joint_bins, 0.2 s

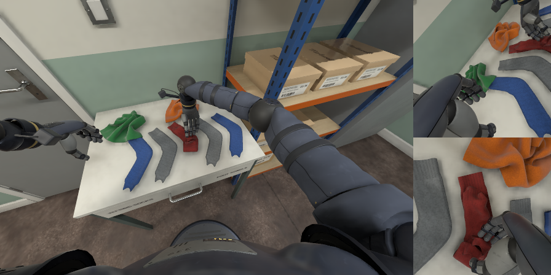R joints 79 -1 -86 48 -95 91 -126, 545 46 854, -71 5 -70, 70 -5 -71, 41, tips 15 19 124, 21 74 125, 4 74 125, -13 75 122, -28 76 109. L joints 4 63 20 137 68 -93 26, 400 336 993, 0 0 -100, -99 15 0, 50, tips 15 -14 125, 21 -79 126, 3 -79 125, -13 -80 122, -28 -82 109. Torso joints 652. Base. Head -5 52. Camera 125 -6 1357, 61 -5 -79, -9 -100 0

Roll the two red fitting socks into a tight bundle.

131 132 127 140 124 126 136 107 128 128 128 128 128 128 128 128 128 128 128 128 128 128 128 128 128 128 128 128 128 128 133 128 128 128 128 128 128 128 128 128 128 128 128 128 128 128 128 128 128 128 128 128
